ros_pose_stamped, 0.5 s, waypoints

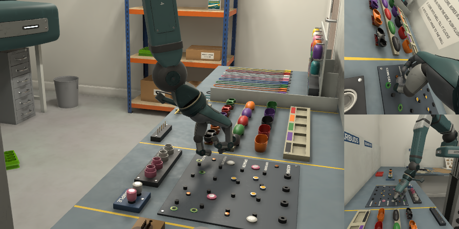R 409 402 815, 12 -7 -99, 52 86 0, 8, tips 17 30 106, 18 64 107, 6 43 74. Camera 861 -394 1227, -56 77 -32, 81 59 1
pose: {position: {x: 0.4088, y: 0.4025, z: 0.8154}, orientation: {x: 0.268, y: 0.961, z: -0.018, w: 0.068}}
gripper: {position: 0.0084}
thumb: {thumb_x: 0.0175, thumb_y: 0.0301, thumb_z: 0.1065}
index: {index_x: 0.0179, index_y: 0.0638, index_z: 0.1074}
middle: {middle_x: 0.0064, middle_y: 0.0434, middle_z: 0.0738}

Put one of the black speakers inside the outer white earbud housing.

pose: {position: {x: 0.4089, y: 0.4025, z: 0.8012}, orientation: {x: 0.268, y: 0.961, z: -0.018, w: 0.068}}
gripper: {position: 0.0085}
thumb: {thumb_x: 0.0181, thumb_y: 0.0301, thumb_z: 0.1059}
index: {index_x: 0.0179, index_y: 0.0638, index_z: 0.1073}
middle: {middle_x: 0.0064, middle_y: 0.0434, middle_z: 0.0740}
